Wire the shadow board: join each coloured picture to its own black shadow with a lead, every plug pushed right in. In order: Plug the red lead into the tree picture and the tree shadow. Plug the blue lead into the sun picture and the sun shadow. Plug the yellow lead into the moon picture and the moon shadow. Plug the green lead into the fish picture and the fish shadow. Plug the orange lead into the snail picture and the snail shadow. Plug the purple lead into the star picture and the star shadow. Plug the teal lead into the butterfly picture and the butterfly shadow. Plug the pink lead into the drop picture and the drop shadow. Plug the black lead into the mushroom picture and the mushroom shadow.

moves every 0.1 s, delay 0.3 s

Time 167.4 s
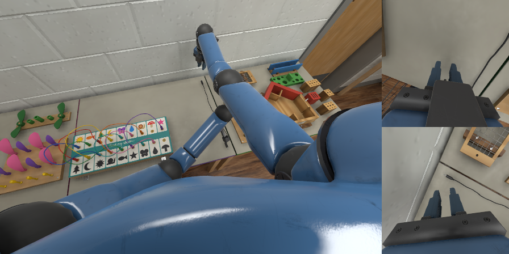C562 R521654434503597525580513441023e534594341 L526684332481598498592518536023e483635275

R522499512506494495500 L527502486488496486500
R515500508505496497500 L518503490492497490500
R509500505503498498500 L510504494495498494500
R504500502 L505503497
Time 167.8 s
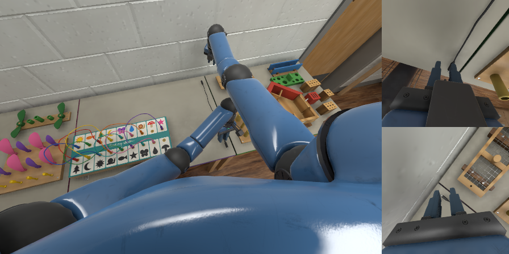C562 R536654444508593537589510455023e541592343 L546684324506595471592506538023e488628282

hold
R500499500501500500500
hold
R499500499
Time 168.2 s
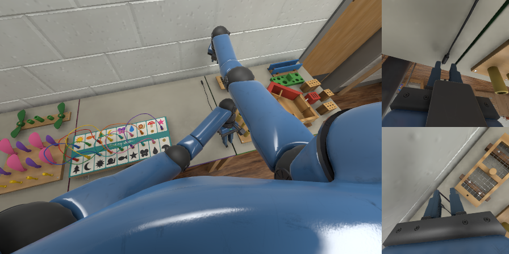C562 R540654446509591541591509459023e543593343 L551685321516591463591501541023e489627283

hold
hold
L500505500497500498500
L499510500494500497500
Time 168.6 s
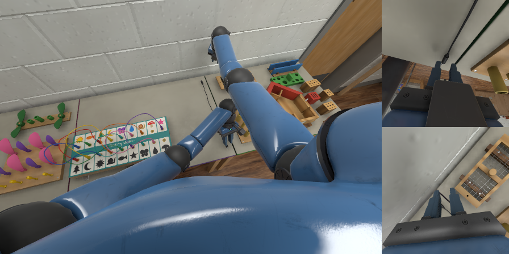C562 R541654446510590542591509459023e543595342 L552685321516591463591500541023e489627283

L499512501494499497500
L500511501496499498500
L500508500497500499500
L500505499498500499477
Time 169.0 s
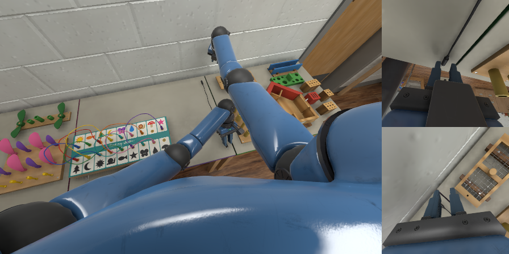C562 R540654446510590542591509459023e543595342 L552688321518589459591500541023e489625285

L500503499
hold
hold
hold
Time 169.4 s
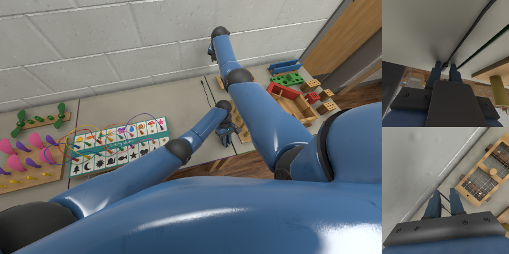C562 R540654446510590542591509459023e543595342 L551692321521586454591500541023e489623288

hold
L500501500
R500500500500499500500 L499497500501501499500
R499501501501498500500 L496493500502501497500
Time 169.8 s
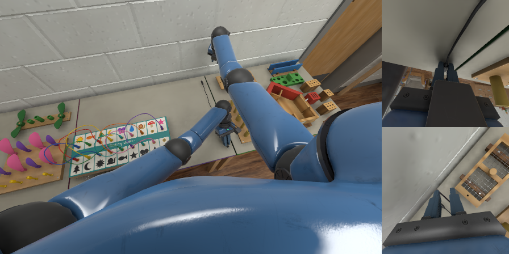C562 R540654446510590542591509459023e543595342 L552692321521586454591500541011e489622288

R497502502502498500500 L492489500503502495500
R495502502503497500500 L486486499505503493500
R492504502504495499500 L479484498508503491500
R489507502506494499500 L472483497511504491500
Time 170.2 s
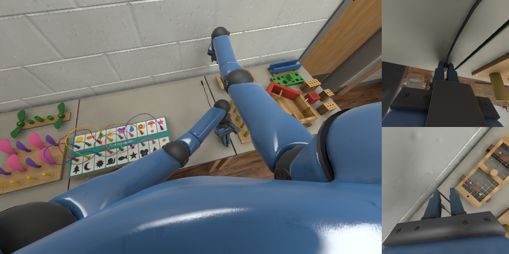C562 R540655446509590543592510461023e543596342 L550690321523587456591496540011e487625286

R485512500509492498500 L465485496515506492500
R482518498512490496500 L460488495520508495500
R482524495515490495500 L459493497524510500500
R483527492517490495500 L462496501526511504500
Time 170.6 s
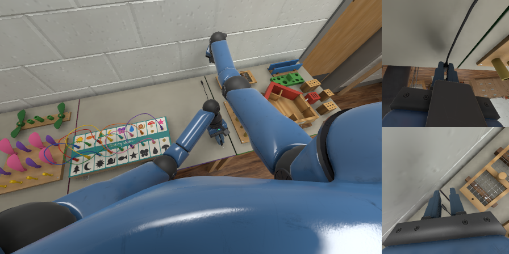C562 R536657448506586550594511469023e542601339 L540682320532589467592479533011e476637277

R485530490516490495500 L465498505527512508500
R487529490515490495500 L467498508527511511500
R488526490514491495500 L470498510525510512500
R490524489513492496500 L474498511522509512500
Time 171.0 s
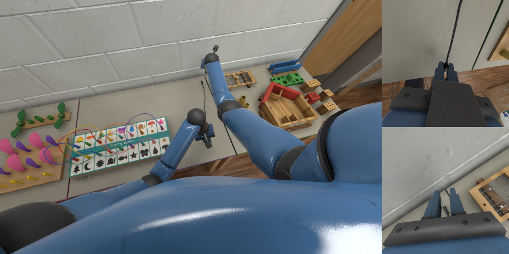C562 R529667445503574567598509484023e540619327 L525680320531595493595471513011e464647261

R492519490511493497500 L479498510519507510500
R494514491509494497500 L484498508515505509500
R496510493506495498500 L489498505510504507500
R497507495503497499500 L494498504507502504500
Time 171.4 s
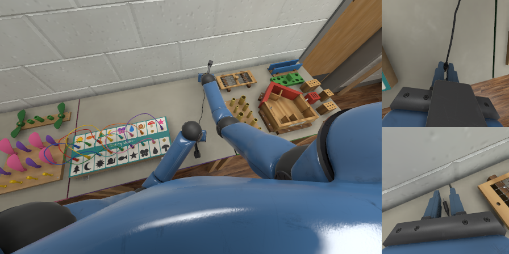C562 R523680440497557582600503501023e540631316 L510679324514595528599489487011e457651250

R499503499502499500500 L497500502
hold
R500500500 L500500500500500500500
L500499500
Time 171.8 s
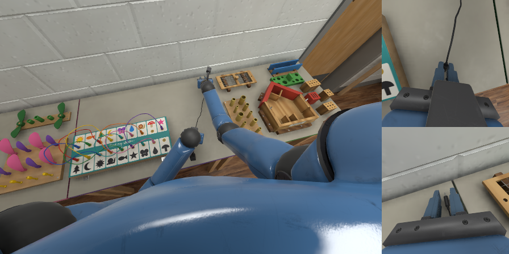C562 R522684438494550586600500507023e541635311 L506678327508591541598500482011e453652245

hold
hold
hold
hold
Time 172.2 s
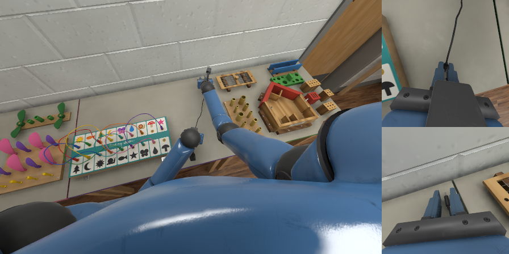C562 R522684438494550586600500507023e541635311 L506678327508591542598500481011e453652244

R500505498500503500500
R500511496500505500500
R500513497500505500500
R501511499500504500500
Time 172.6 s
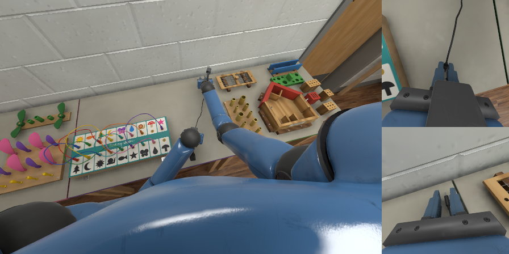C562 R522684438494550587600500507023e541635311 L506678327508591541598500482011e453652245

R500508500
R500506500500501500477
R500503500
hold
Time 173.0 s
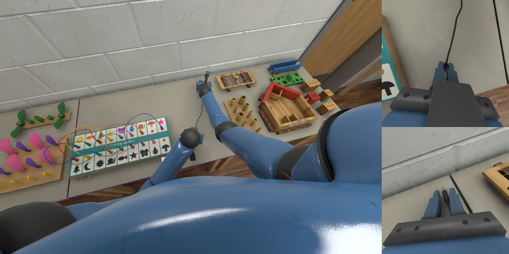C562 R522689437500550587600500500023e539634312 L506678327508591541598500482011e453652245

hold
hold
hold
R500500500
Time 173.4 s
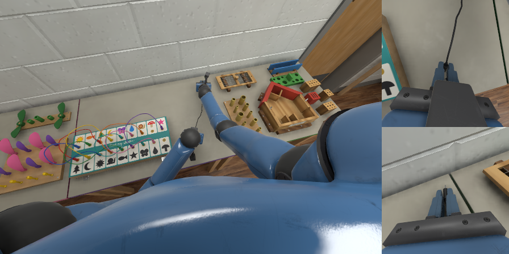C562 R522690437500550587600500500011e539633313 L506678327508591542598500482011e453652245

R497497498498502501500 L496498500501499499500
R493492496497505503500 L491496500501498498500
R489486494496509505500 L486493500502496497500
R485482490494512507500 L481490500503494496500
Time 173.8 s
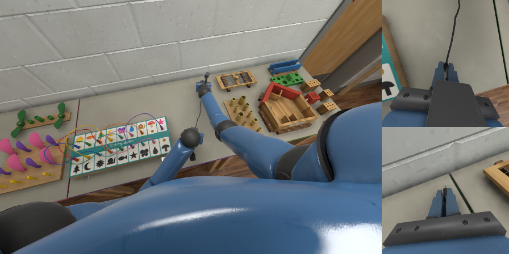C562 R522690437500550587600500500011e539633313 L506678327508591541598500482011e453652245

R480476486492515508500 L476487499504492495500
R477472482490518509500 L472485499504491494500
R475468478490520511500 L469483500505490493500
R473467474489521512500 L468482500505489493500
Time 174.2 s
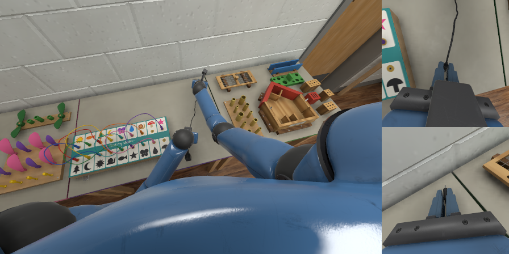C562 R516684433509557581598509484011e535634311 L499674327510589545599495489011e450653241

R472467471488521512500 L467482499506489493500
R471467469488521513500 L467482499506489492500
R470470466488521513500 L468481499506488492500
R468474463487521514500 L469482498506487493500
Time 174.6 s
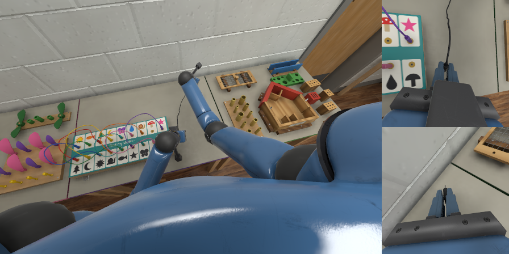C562 R506672424519570569588518457011e528632311 L487668327511585552599486502011e445653233

R466479461486521515500 L474485498506488493500
R464484459486520516500 L480489498506489493500
R462487456487518517500 L488494498507490495500
R460488455488516519500 L494499498507491497500
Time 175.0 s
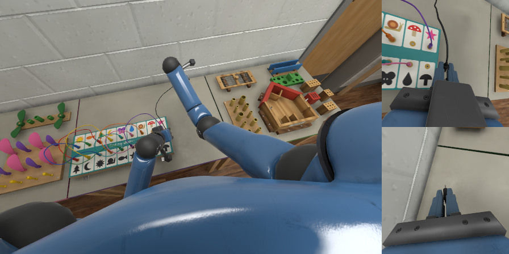C562 R491658407521587545562524425011e519626313 L471659326511577563594471519011e442652224

R458488454489514520500 L499503498507493499500
R459488453491512521500 L502506498507494502500
R460487451492509523500 L501509499507496506500
R463487450492506525500 L500510499507498511500
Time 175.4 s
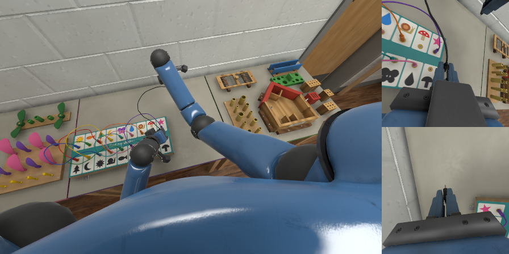C562 R476653390508596527537522410011e514624313 L466657325507571571588463529011e439650216

R468487447491504524500 L499511499506500515500
R474490444490502521500 L499513499505501517500
R480507445490501517500 L500515499505502516500
R486526451490501512500 L501515499504502515500
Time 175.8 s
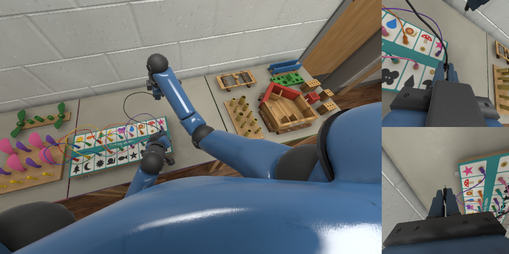C562 R457646366474596514515518403011e514630305 L466661325494561579591470530011e433649212

R492540463491501508500 L500513499503502512500
R497546476493501505500 L500510500502501508500
R499544485495501503500 L499510499501501506500
R500536492497501501500 L498509499500501505500
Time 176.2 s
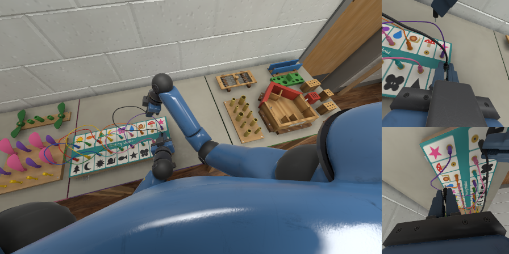C562 R449652343454589501510507401011e521640293 L466667324483553583596491526011e429648213

R500525497499501501500 L497507499500500503500
R500516500500501501500 L498505499
R501507501 L499503499500500501500
hold
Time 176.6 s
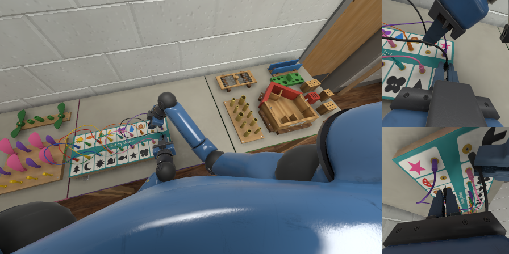C562 R449670337451587496508500400011e528646284 L465672324479550584597499524011e427648213

R500500500
hold
hold
hold
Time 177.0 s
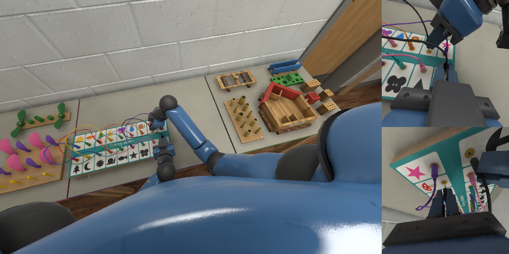C562 R449673337450587496507500400011e529646283 L465673324479550584597500525011e427648213

hold
hold
hold
hold
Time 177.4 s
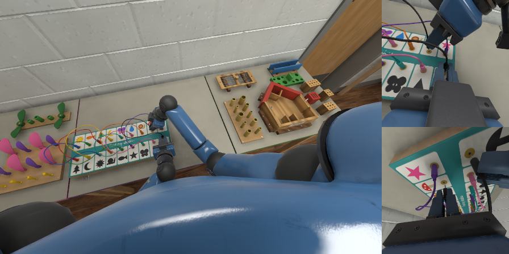C562 R449673337450587496507500400011e529646283 L465673324479550584597500525011e427648213

R499502501 L500502500
R499504502 L499505500
R500505502 L499506500
R500505501 L500506499
R500507500 L500507499
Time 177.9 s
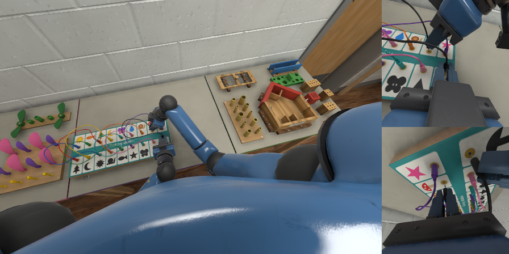C562 R448673337450587496507500400011e529646283 L465673324479550584597500525011e427648213

R500508499500500499500 L499507500499500500500
R501507499 L499505500
hold
R500503500
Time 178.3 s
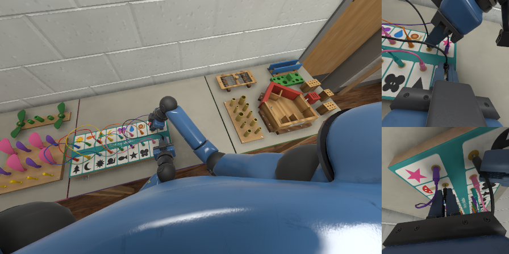C562 R448676338450586496508500400011e529646283 L465676324479550584597500525011e427648212

hold
hold
hold
R500505500 L499504500
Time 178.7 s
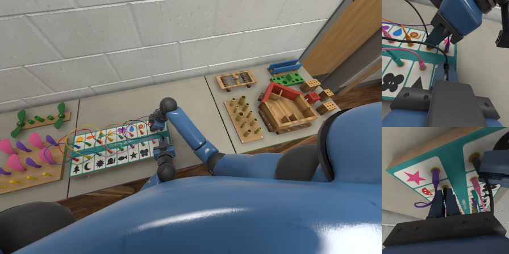C562 R448677338450587496508500400011e529647283 L465677324479550584597500524011e427648212

R501508500499500499500 L498507500499500500500
R501511499 L498510500498500500500
R500514499499500497500 L497512501497499500500
R500515499 L497511501
R500513499 L497511500496499500500
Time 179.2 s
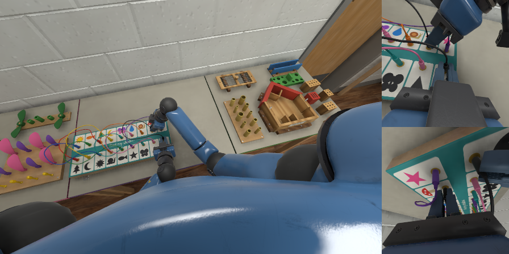C562 R448678338450587496508500400011e529647283 L465678324479550584597500524011e427648213

hold
hold
hold
hold
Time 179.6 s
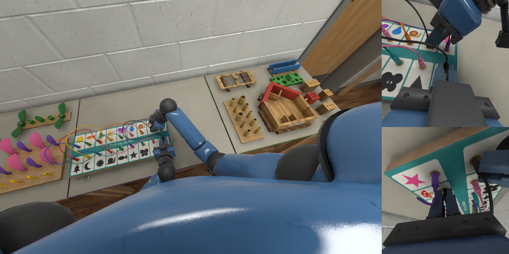C562 R448679339450587496508500400011e529647284 L464679325479550584597500525011e427648214

R500507500499500498500 L498507500498500500500
R501503501500500500500 L499502500499500500500
R501500502 L500499500499500500500
R500497502 L500498500500500500500
R500497502501501500500 L500497499
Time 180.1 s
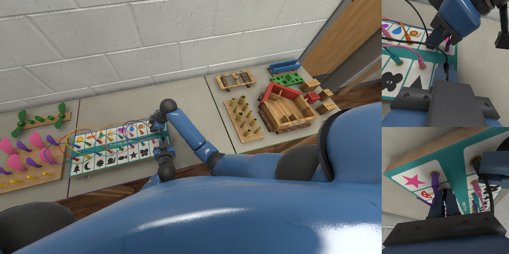C562 R448680338450587496508500400011e529647283 L464679325478549584597500525011e427648213

hold
hold
R500499500500500500500 L500499500500500500500
hold
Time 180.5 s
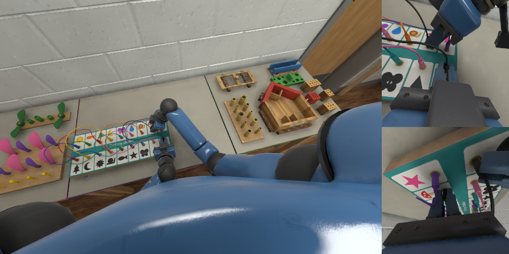C562 R449679338450587496508499400011e530647282 L465678324479550584597500524011e427648212

hold
hold
R500500500 L500500500500500500500
hold
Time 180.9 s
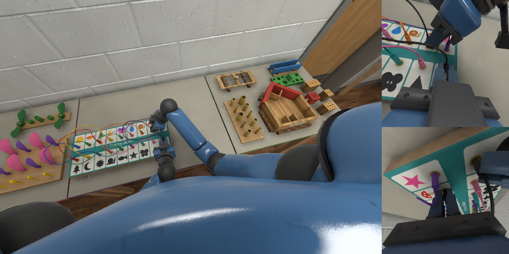C562 R448680338450587496508499400011e530647282 L465679324479550584597500524011e427648212

hold
hold
R500500500500500500512 L500500500500500500512
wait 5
R501498500 L500498499
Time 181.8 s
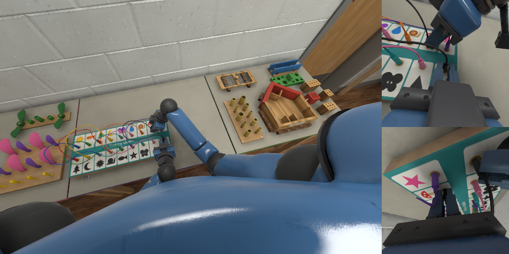C562 R448680338450587496508499400011e530647282 L465679324479551584597500524015e427648212

R504489501501500501500 L501493495501500500500
R508480502 L503488490
R511473502 L504485486
R513469503 L504480487
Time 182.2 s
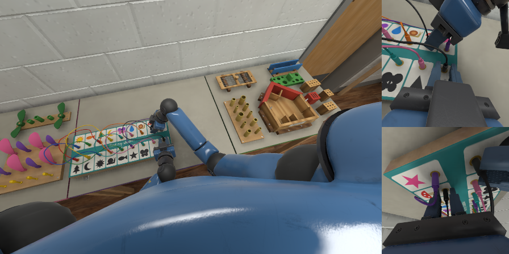C562 R449679338450587496508499400023e530647282 L465678324479551584597500524023e427648212

R515468508500500502500 L504471496502501498500
R518469515500500506500 L505463508503502496500
R525469523499500509500 L511464520503502497500
R531471532499499510500 L519470529503501499500
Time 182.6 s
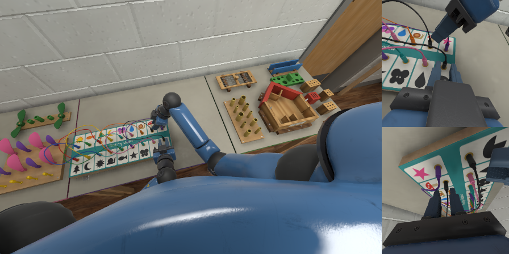C562 R453668339449586497507500400023e530647284 L466671318479550584597500524023e423646212

R533478541499499511500 L526477537
R533486547499499511500 L529483542501500501500
R532490546499500509500 L527485543500499502500
R529492542499501506500 L524485539498499502500
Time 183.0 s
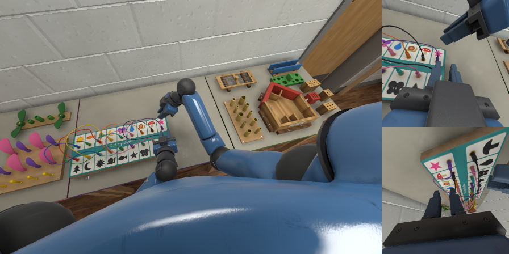C562 R464654349439579496508501400023e534645290 L471656326483547587597494522023e430649218

R523493535499501504500 L520486531497499502500
R518493527500501503500 L515489524497499502500
R513495519 L510492517498499501500
R508497512500500501500 L507494510
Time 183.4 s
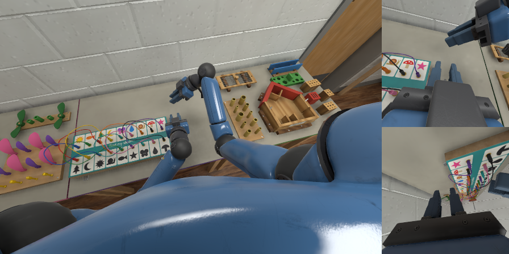C562 R476650366430571494508500400023e539641301 L482650342481546587597496523023e447653237

R504498505 L503497504
hold
hold
hold
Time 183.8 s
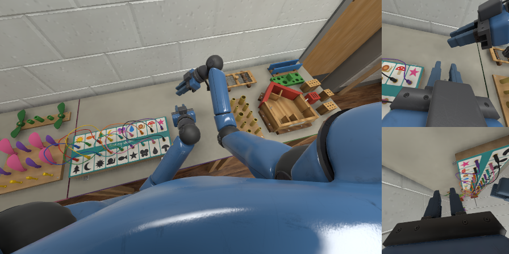C562 R484647378427568494508500400023e541637308 L488646352479549584597500525023e455652247

hold
hold
hold
hold
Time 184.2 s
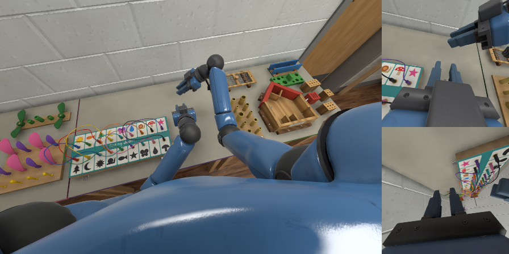C562 R484647378426568494508500400023e542637309 L488645353479549584597499524023e455652248

hold
hold
hold
hold
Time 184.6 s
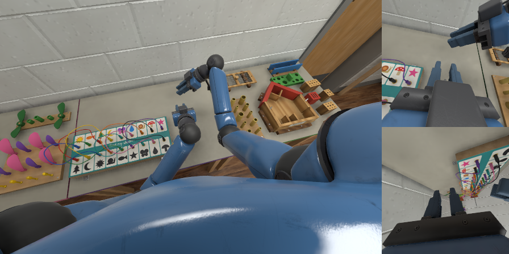C562 R484647378426568494508500400023e542637308 L488645353479549584597499524023e455652247

hold
hold
hold
hold
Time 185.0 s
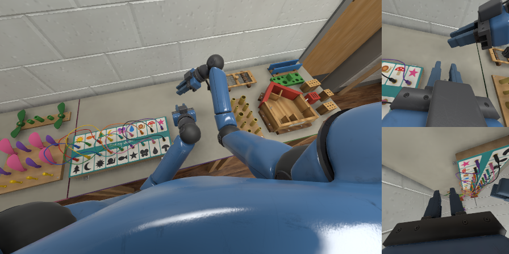C562 R484647378427568494508500400023e542637309 L488645353479549584597499524023e455652247

done
